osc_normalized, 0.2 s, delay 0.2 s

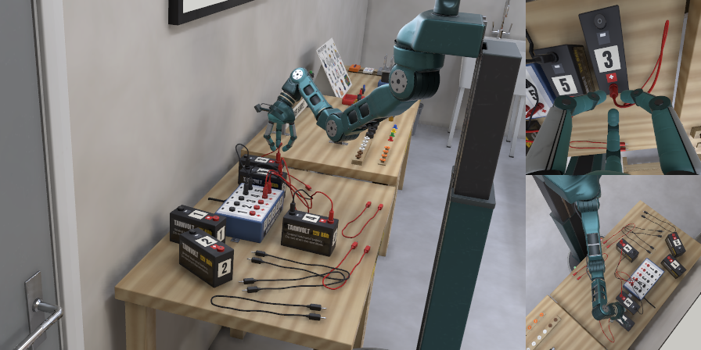R 507 -292 157, 0 0 -100, -64 -77 0, 26, tips 0 -21 153, 18 11 152, -19 11 152. Base. Camera 19 1632 888, 25 -89 -39, -95 -30 6

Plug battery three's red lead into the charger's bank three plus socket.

[0.000, 0.000, 0.000, 0.000, 0.000, 0.000, 0.65, 0.000, 0.000, 0.000, 0.000, 0.000, 0.000, 0.000, 0.000, 0.000, 0.000, 0.000, 0.000]
